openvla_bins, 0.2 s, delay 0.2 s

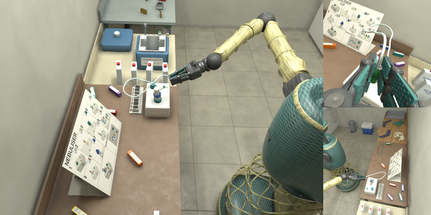R 60 -149 1432, -92 39 7, -27 -73 63, 13. Base. Camera 1192, 2 -66 -75

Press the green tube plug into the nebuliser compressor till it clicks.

125 122 136 124 108 119 17 128 128 128
